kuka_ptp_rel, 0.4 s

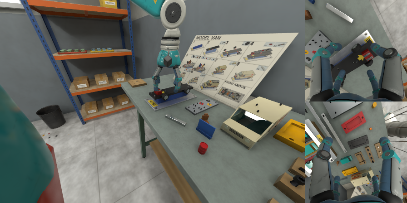R joints 77 76 -53 126 106 -98 -21, 353 -276 254, 0 0 -100, 0 100 0, 126, tips 0 -73 123, 72 0 123, 0 72 123, -72 0 123. L joints 96 60 -108 102 -80 61 -139, 464 271 92, 1 1 -100, -97 23 0, 87, tips 0 51 124, 50 0 123, 0 -49 124, -50 0 124. Torso joints 485. Base. Head 42 32. Camera 143 60 250, 64 56 -53, 66 -75 0

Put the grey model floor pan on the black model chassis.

R: PTP_REL {A1 0.04, A2 0.01, A3 0.02, A4 0.10, A5 0.04, A6 0.00, A7 0.10}
L: PTP_REL {A1 -1.29, A2 -14.85, A3 2.57, A4 -15.59, A5 4.44, A6 1.19, A7 22.46}
L: GRIP(100.7)
